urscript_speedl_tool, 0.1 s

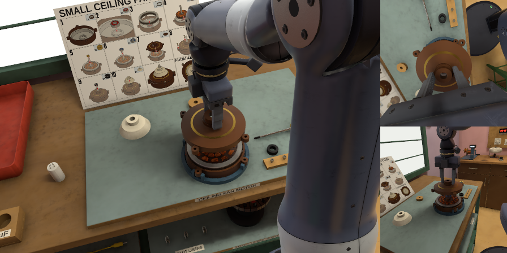R 9 507 499, -1 100 0, 29 1 -96, 46. Base. Camera 674, -6 73 68, 100 8 0

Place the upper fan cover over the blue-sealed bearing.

speedl(in_tool([0.001, 0.002, 0.070, 0.00, 0.00, 0.00]), a=5)
rq_move(170)
set_base([0.000, 0.000, 0.00])
